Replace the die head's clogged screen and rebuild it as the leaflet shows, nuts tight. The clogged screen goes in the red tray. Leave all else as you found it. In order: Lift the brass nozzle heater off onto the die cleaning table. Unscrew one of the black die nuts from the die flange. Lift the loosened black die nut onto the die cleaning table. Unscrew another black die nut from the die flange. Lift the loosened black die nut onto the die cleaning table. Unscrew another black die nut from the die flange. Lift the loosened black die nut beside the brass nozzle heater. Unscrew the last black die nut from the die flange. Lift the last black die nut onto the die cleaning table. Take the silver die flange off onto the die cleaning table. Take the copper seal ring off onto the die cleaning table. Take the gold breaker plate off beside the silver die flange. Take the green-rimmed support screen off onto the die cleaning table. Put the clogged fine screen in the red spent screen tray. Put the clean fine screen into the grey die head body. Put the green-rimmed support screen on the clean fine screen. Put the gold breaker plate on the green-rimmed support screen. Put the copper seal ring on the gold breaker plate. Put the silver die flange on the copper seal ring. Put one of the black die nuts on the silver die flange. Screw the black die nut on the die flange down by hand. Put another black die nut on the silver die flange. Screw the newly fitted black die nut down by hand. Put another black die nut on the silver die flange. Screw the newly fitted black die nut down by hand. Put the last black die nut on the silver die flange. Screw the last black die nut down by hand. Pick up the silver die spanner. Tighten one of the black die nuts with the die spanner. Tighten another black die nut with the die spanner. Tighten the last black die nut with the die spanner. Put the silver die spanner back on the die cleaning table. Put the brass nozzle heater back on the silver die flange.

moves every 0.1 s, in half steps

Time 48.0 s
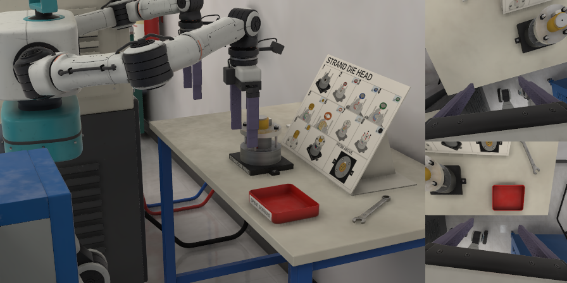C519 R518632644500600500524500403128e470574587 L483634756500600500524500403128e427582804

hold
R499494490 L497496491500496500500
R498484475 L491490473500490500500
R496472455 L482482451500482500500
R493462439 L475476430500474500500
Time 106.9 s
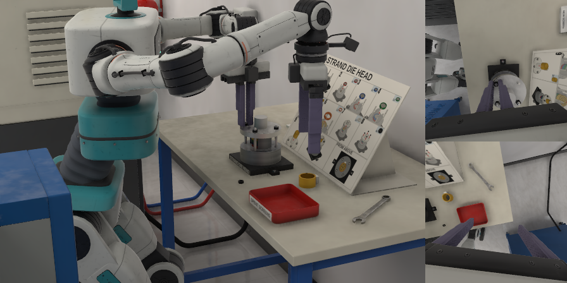C519 R551622607500600500503500400128e489573569 L521648720500600500589500546014e504589792

L500500500500474500500
L500500500500426500500
L500500500500394500500
L500500500500386500500
L500500500499386498500e499492503
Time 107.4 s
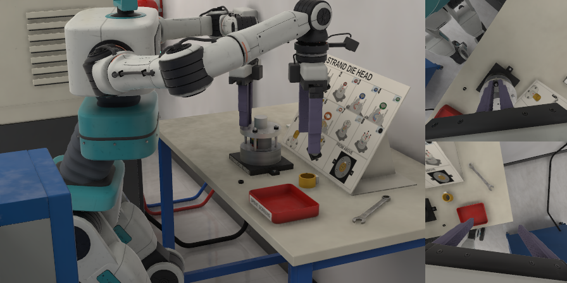C519 R551622607500600500503500400128e489573569 L521648720500600500528500596014e504590792

L500500500499384498500
L500500500500384500500
L500500500501384502500
L500500500500384500500e502494499
L500500500500384500500
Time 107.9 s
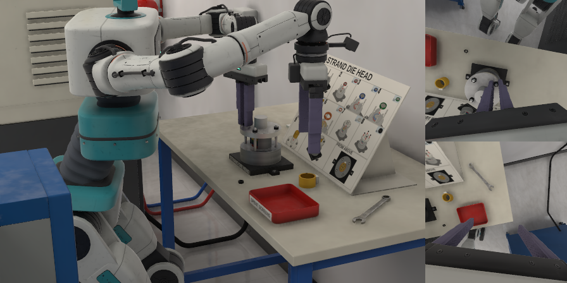C519 R551622607500600500503500400128e489573569 L521648720500600500427500568014e504588792

L500500500500386500500
L500500500500386500500
L500500500500384500500e499490498
L500500500500384500500
L500500500500384500500
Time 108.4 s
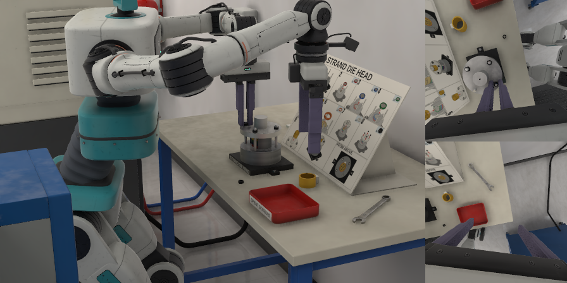C519 R551622607500600500503500400128e489573569 L521648720500600500406500465014e504587792

L500500500500384500500
L500500500500384500500
L500500500500386500500e499494503
L500500500500386500500
L500500500500384500500
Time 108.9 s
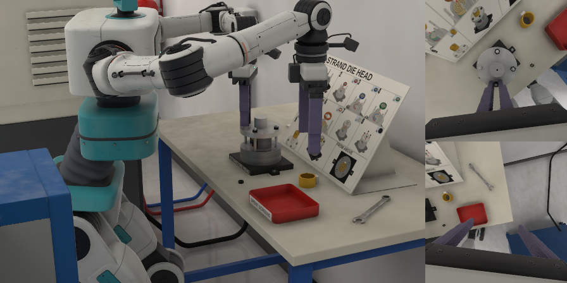C519 R551622607500600500503500400128e489573569 L521648720500600500489500401014e504586792

L500500500500384500500
L500500500500384500500e499494503
L500500500500384500500
L500500500500384500500
L500500500500384500500e497492505
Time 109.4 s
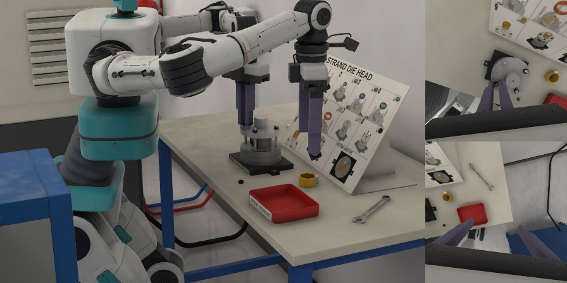C519 R551622607500600500503500400128e489573569 L521647720500600500584500447014e504586793

L500500500500386500500
L500500500500412500500
L500500500500458500500
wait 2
L500500500500500500510
L500500500500500500505
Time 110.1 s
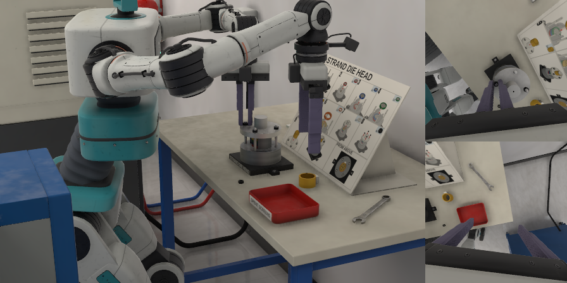C519 R551622607500600500503500400128e489573569 L521647720500600500600500495014e504584793

hold
hold
hold
hold
L500500500500508500500
L500500500500548500500
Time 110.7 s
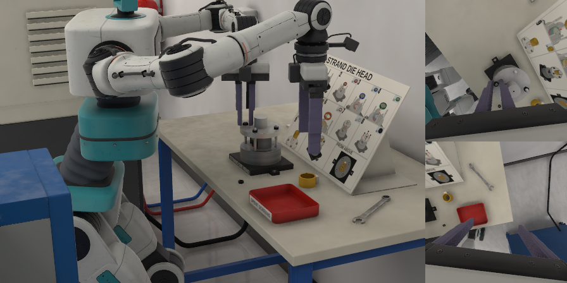C519 R551622607500600500503500400128e489573569 L521647720500600500600500493019e504585793

L500500500500592500500
L500500500500612500500e501500497
L500500500500616500500
L500500500500616500500
L500500500500616500500
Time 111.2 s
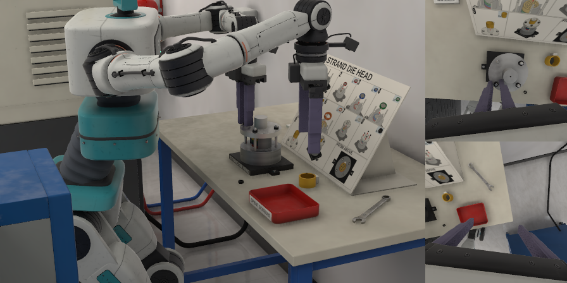C519 R551622607500600500503500400128e489573569 L521647720500600500547500412019e504586793

L500500500500616500500e500502500
L500500500500616500500
L500500500500614500500
L500500500500614500500
L500500500500616500500e499500503
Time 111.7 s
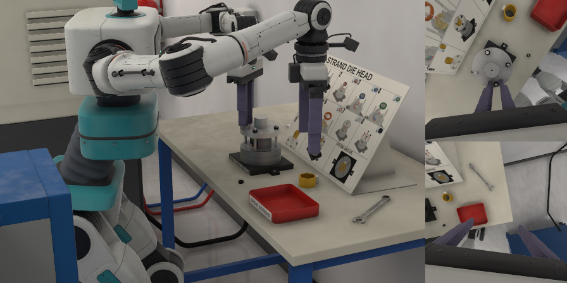C519 R551622607500600500503500400128e489573569 L521647720500600500442500418019e504587793

L500500500500616500500
L500500500502616499500
L500500500500616500500
L500500500500616500500e499500503
L500500500500614500500
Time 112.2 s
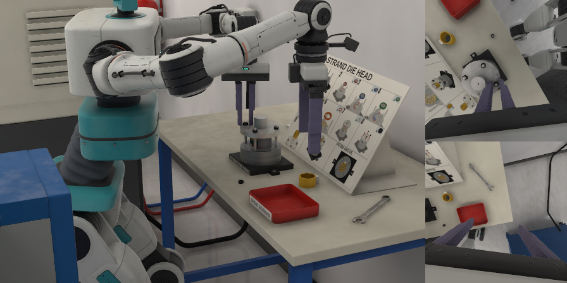C519 R551622607500600500503500400128e489573569 L521647720500600500401500516019e504588792

L500500500500614500500
L502500499499616498500
L500500500499616498500
L498500501500616500500e500498500
L500500500500616500500
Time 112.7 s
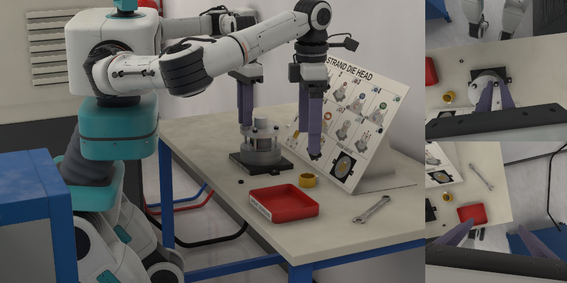C519 R551622607500600500503500400128e489573569 L521647720500600500470500595019e504589792

L502500499500614500500
L500500500500614500500
L500500500500616500500e500498500
L500500500500616500500
L500500500500608500500
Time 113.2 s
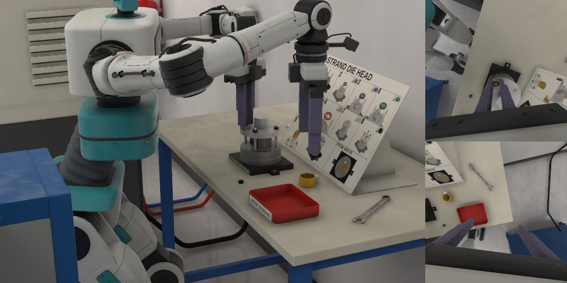C519 R551622607500600500503500400128e489573569 L521647720500600500572500570019e504589792

L500500500500566500500
L500500500500522500500
hold
hold
L500500500500500500481
hold
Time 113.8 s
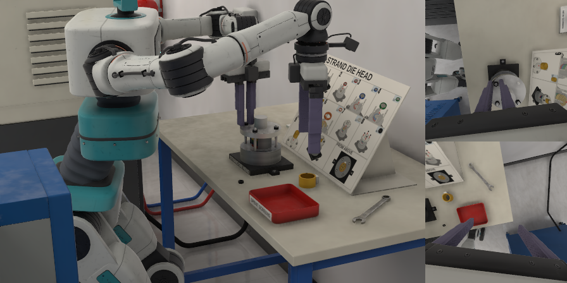C519 R551622607500600500503500400128e489573569 L521647720500600500589500546019e504590792

hold
L500500500
L500500500500492500500
L500500500500450500500
L500500500500406500500
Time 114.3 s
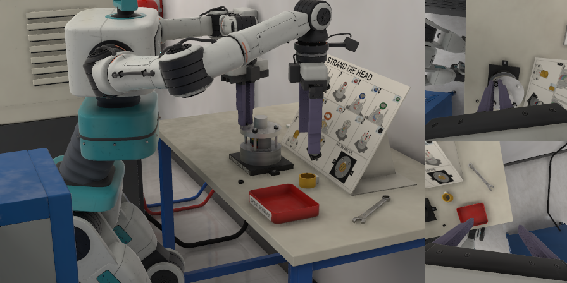C519 R551622607500600500503500400128e489573569 L521647720500600500574500567012e504590792

L500500500500388500500e499490504
L500500500500386500500
L500500500500386500500
L500500500500384500500
L500500500500384500500
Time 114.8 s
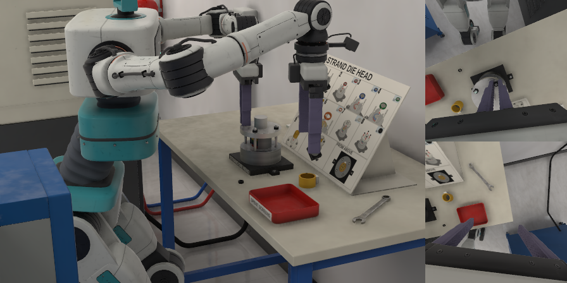C519 R551622607500600500503500400128e489574569 L521647720500600500473500596012e504589792

L500500500500384500500
L500500500500384500500e502494499
L500500500500384500500
L500500500500386500500
L500500500500386500500e499494498
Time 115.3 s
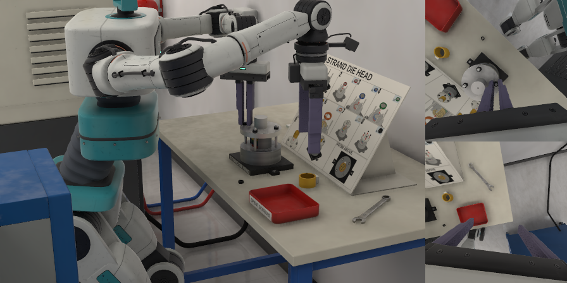C519 R551622607500600500503500400128e489573569 L521647720500600500402500520012e504588793

L500500500500384500500
L500500500500384500500
L500500500500384500500
L500500500500384500500e500492500
L500500500500384500500
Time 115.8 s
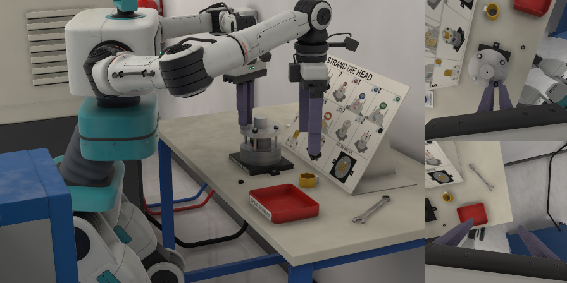C519 R551622607500600500503500400128e489573569 L521647720500600500439500421012e504587793

L500500500500384500500
L500500500500386500500
L500500500500386500500e499490503
L500500500500384500500
L500500500498384501500
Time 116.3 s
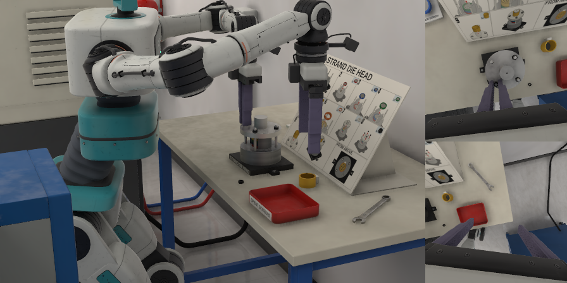C519 R551622607500600500503500400128e489573569 L521647720500600500543500410012e504585792

L500500500498384501500
L500500500500384500500
L500500500500384500500e499488498
L500500500500394500500
L500500500500434500500
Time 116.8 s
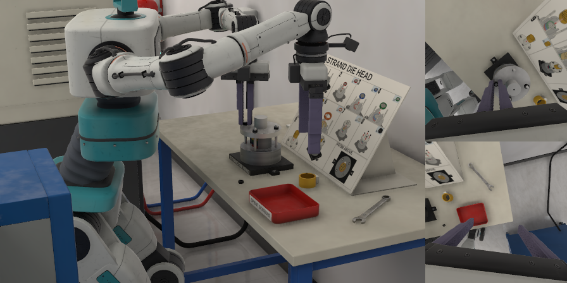C519 R551622607500600500503500400128e489574569 L521647720500600500600500491012e504584793

hold
L500500500500496500500
hold
hold
L500500500500502500510
L500500500500502500507
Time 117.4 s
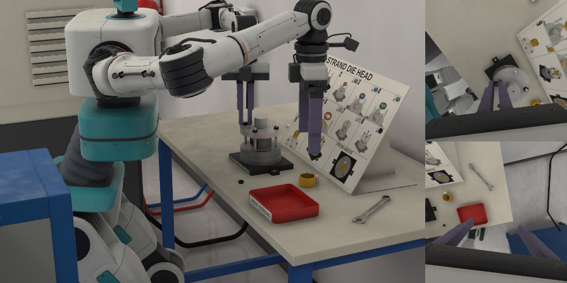C519 R551622607500600500503500400128e489574569 L521647720500600500600500495012e504584793

L500500500500500500500
hold
L500500500500508500500
L500500500500550500500
L500500500500592500500
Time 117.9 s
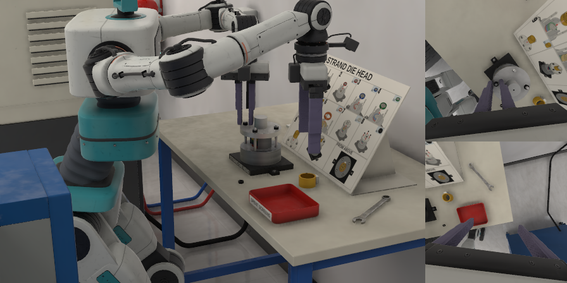C519 R551622607500600500503500400128e489574569 L521647720500600500598500479019e504584793

L500500500500612500500
L500500500500616500500
L500500500500616500500e501500497
L500500500500614500500
L500500500500614500500
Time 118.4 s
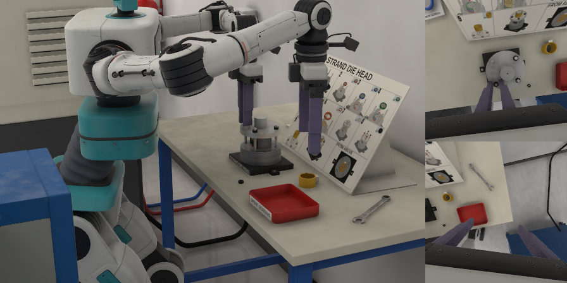C519 R551622607500600500503500400128e489573569 L521647720500600500527500404019e504585793

L500500500500616500500
L500500500500616500500e500500500
L500500500500616500500
L500500500500616500500
L500500500500616500500
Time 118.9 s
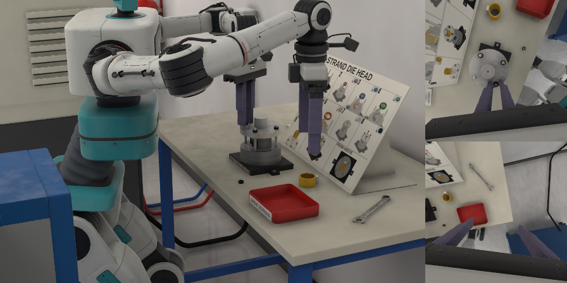C519 R551622607500600500503500400128e489573569 L521647720500600500425500433019e504587793

L500500500500616500500
L500500500500614500500e499498503
L500500500499614498500
L500500500499616498500
L500500500500616500500
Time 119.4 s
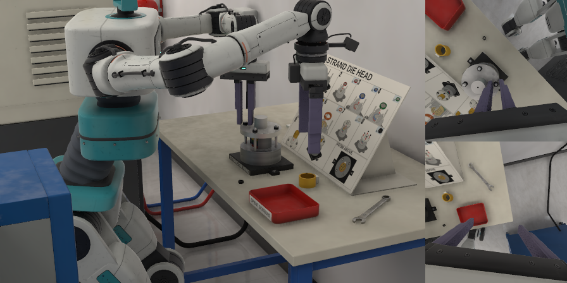C519 R551622607500600500503500400128e489573569 L521647720500600500407500537019e504588793

L502500499502616499500
L500500500500616500500e501498502
L500500500500614500500
L501500502499614498500
L500500500500616500500
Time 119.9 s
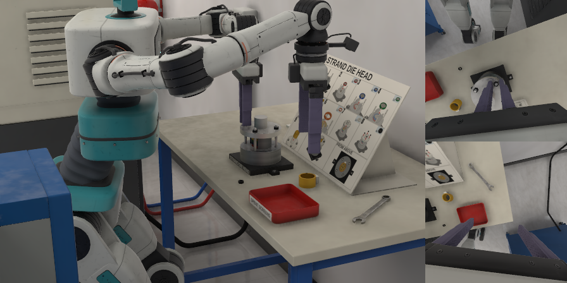C519 R551622607500600500503500400128e489573569 L521647720500600500491500600019e504589792

L500500500500616500500
L499500498500616500500e501498497
L500500500500616500500
L500500500500608500500
L500500500500566500500
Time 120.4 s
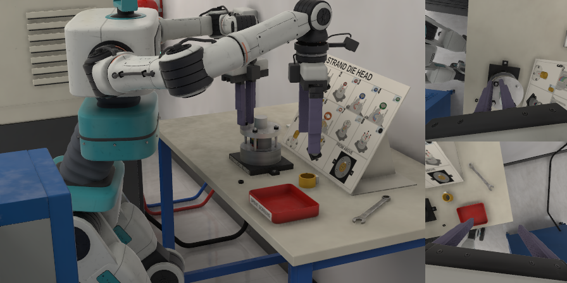C519 R551622607500600500503500400128e489573569 L521647720500600500584500554019e504590792

L500500500500522500500
hold
hold
L500500500500500500481
hold
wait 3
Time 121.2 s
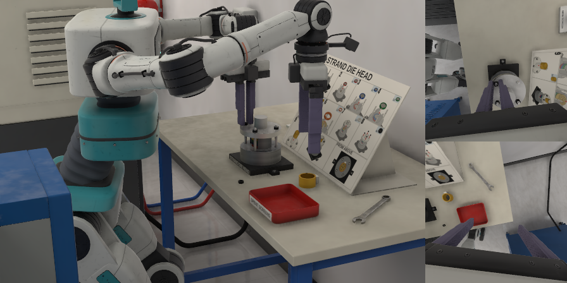C519 R551622607500600500503500400128e489573569 L521647720500600500589500545014e504590792

hold
L500500500500492500500
L500500500500450500500
L500500500498406501500e497494505
L500500500498388501500
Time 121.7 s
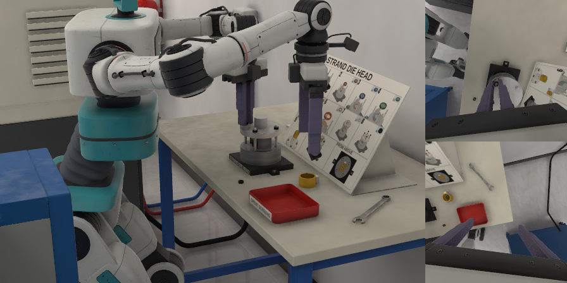C519 R551622607500600500503500400128e489574569 L521647720500600500566500575014e504589792

L500500500500386500500
L500500500500384500500
L500500500500384500500e501492502
L500500500500386500500
L500500500500386500500
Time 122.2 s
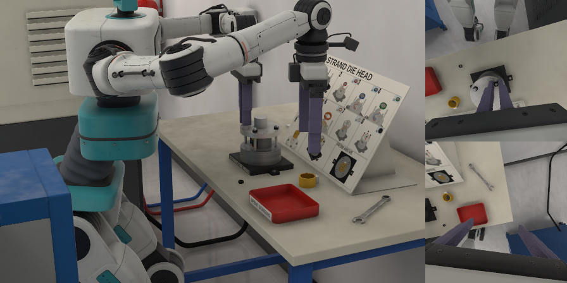C519 R551622607500600500503500400128e489573569 L521647720501600500463500593014e504588793

L500500500500384500500
L500500500500384500500
L500500500500384500500e499492498
L500500500500384500500
L500500500500384500500
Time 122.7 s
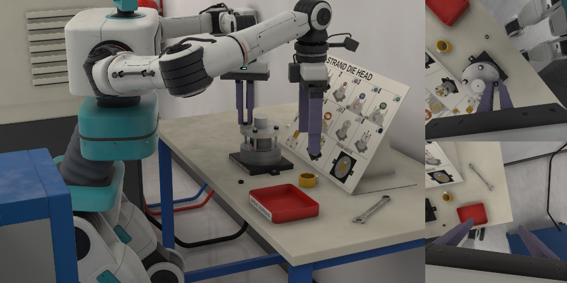C519 R551622607500600500503500400128e489573569 L521647720501600500400500508014e504587792

L500500500498384501500
L500500500498386501500e498490501
L500500500500386500500
L500500500500384500500
L500500500500384500500
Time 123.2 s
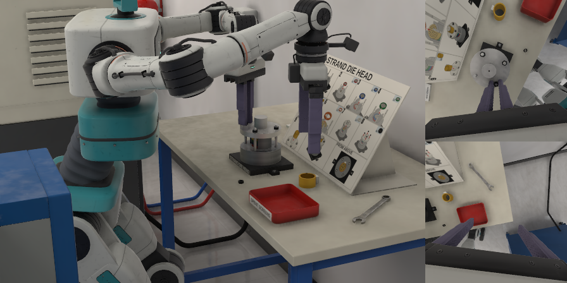C519 R551622607500600500503500400128e489574569 L521647720500600500448500415014e504586793

L500500500500384500500
L500500500500384500500
L500500500500384500500e499490503
L500500500500384500500
L500500500500386500500
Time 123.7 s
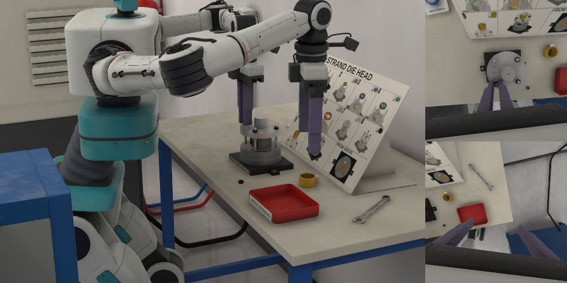C519 R551622607500600500503500400128e489573569 L521647720500600500553500415014e504585792

L500500500500386500500
L500500500500384500500
L500500500500392500500e497492505
L500500500500434500500
L500500500500478500500
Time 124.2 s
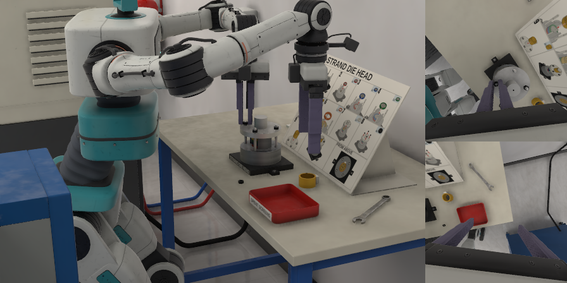C519 R551622607500600500503500400128e489573569 L521647720500600500600500493014e504584793

hold
hold
L500500500500500500510
L500500500500500500505
hold
hold
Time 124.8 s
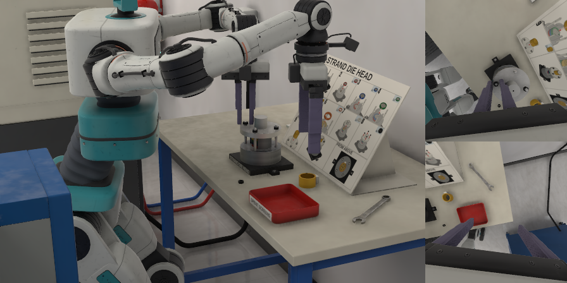C519 R551622607500600500503500400128e489573569 L521647720500600500600500495019e504584793

L500500500500526500500
L500500500500570500500
L500500500500602500500
L500500500500612500500e501502497
L500500500500612500500
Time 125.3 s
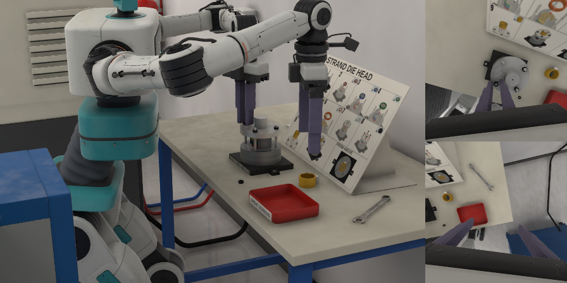C519 R551622607500600500503500400128e489573569 L521647720500600500567500426019e504585792

L500500500500610500500
L500500500500612500500
L500500500500612500500e500502500
L500500500500612500500
L501500502500612500500
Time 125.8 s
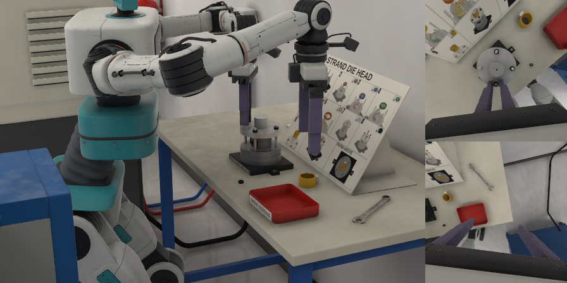C519 R551622607500600500503500400128e489573569 L521647720500600500467500406019e504586793

L501500502500612500500
L500500500500610500500e500502500
L500500500500610500500
L500500500500612500500
L500500500500612500500e501502497
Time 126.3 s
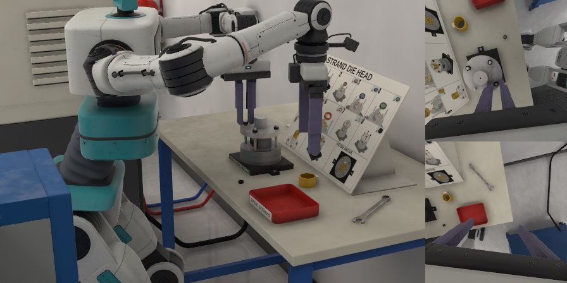C519 R551622607500600500503500400128e489573569 L521647720500600500401500484019e504588793

L500500500499612498500
L500500500499612498500
L500500500502612499500
L500500500502612499500e503500497
L499500498500612500500
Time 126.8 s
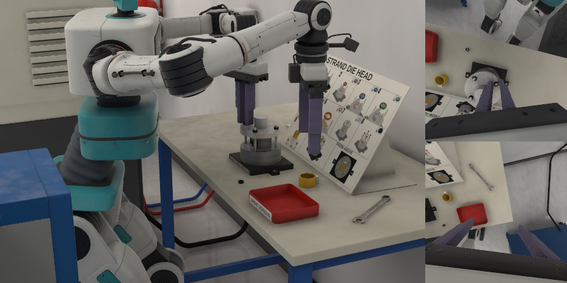C519 R551622607500600500503500400128e489573569 L521647720500600500439500579019e504588792

L500500500498612501500
L500500500500612500500e500500500
L500500500500586500500
L500500500500540500500
hold
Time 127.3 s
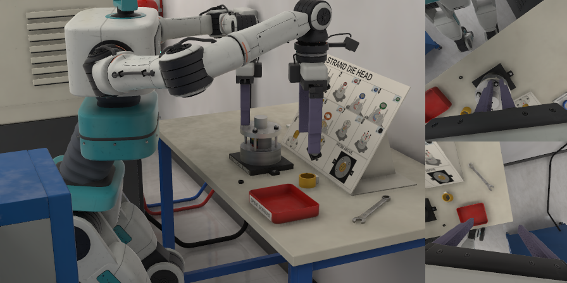C519 R551622607500600500503500400128e489573569 L521647720500600500505500600019e504589792

hold
hold
L499500498500500500481
hold
hold
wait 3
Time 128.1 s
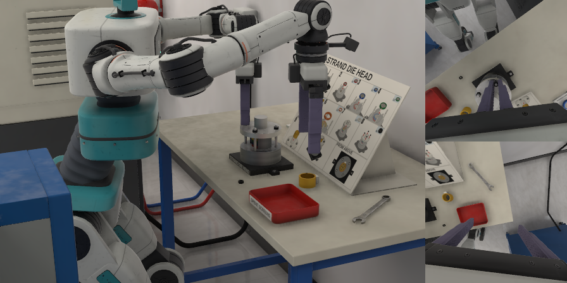C519 R551622607500600500503500400128e489573569 L521647720500600500505500600012e504589792

L502500499500474500500
L502500499500426500500
L502500499499394498500e501494502
L502500499499384498500
L500500500500384500500
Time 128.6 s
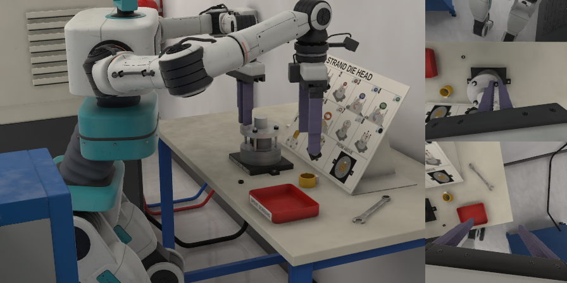C519 R551622607500600500503500400128e489573569 L521647720500600500439500579012e504588792

L500500500500384500500
L500500500500384500500e496492501
L500500500500384500500
L500500500500384500500
L500500500500384500500
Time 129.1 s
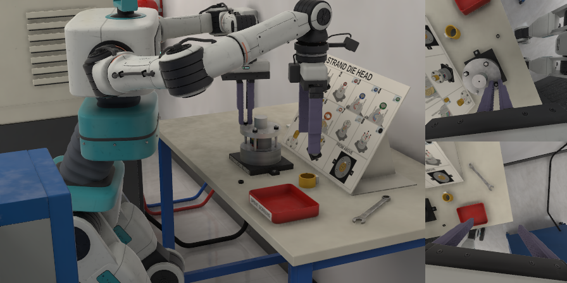C519 R551622607500600500503500400128e489573569 L521647720500600500402500481012e504587792

L500500500500384500500e499492503
L500500500500384500500
L500500500500384500500
L500500500500384500500
L498500501500384500500
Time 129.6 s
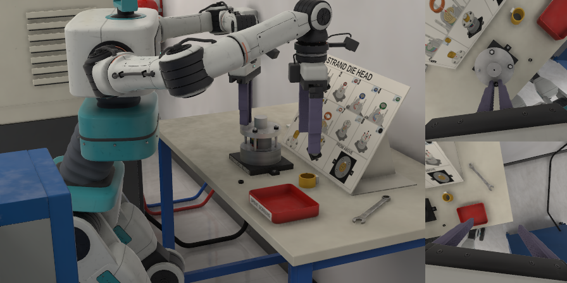C519 R551622607500600500503500400128e489574569 L521647720500600500474500403012e504586792

L498500501500384500500e499494503
L498500501500384500500
L500500500500384500500
L500500500498384501500e498492501
L499500498498384501500
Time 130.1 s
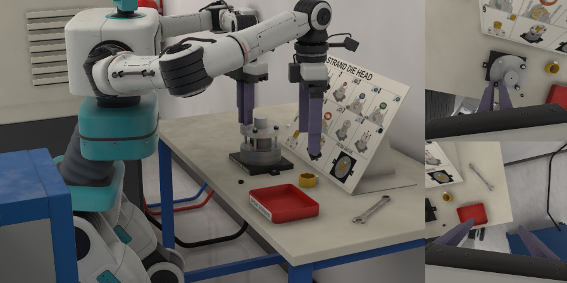C519 R551622607500600500503500400128e489573569 L521647720500600500575500434012e504584793

L500498500500410500500
L500494500500458500500
L500492500500490500500
hold
hold
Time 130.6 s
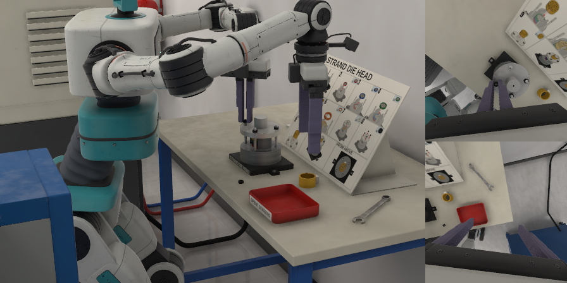C519 R551622607500600500503500400128e489573569 L521645720500600500595500469012e504584793

L500500500500500500500
hold
L500492500
L500476500
L500464500500508500500
L499460504500522500500
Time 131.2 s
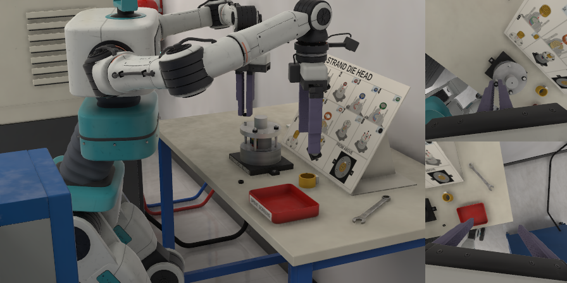C519 R551622607500600500503500400128e489573569 L521640720500600500594500465012e504581792

L496464514500540500500
L490472528500554500500
L486484540500560500500
L485496549501560502500e469502540
L483510556501568502500
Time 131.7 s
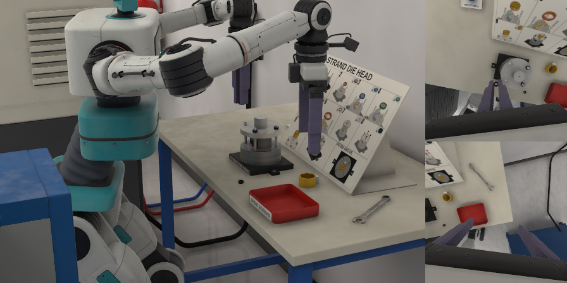C519 R551622607500600500503500400128e489573569 L518635730500600500563500422012e498580800

L481522563502586499500
L480536561502602499500
L484548554500606500500
L488562540501606502500
L492576526502606499500e473526520
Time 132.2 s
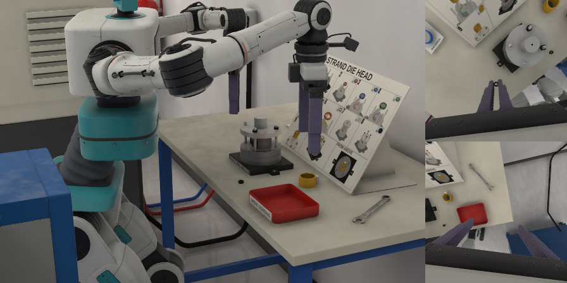C519 R551622607500600500503500400128e489573569 L513648744499600500471500404012e486589812

L495588516502606499500
L498596507500606500500
L501590502499594498500
L502574499499578498500
L500554500499552498500
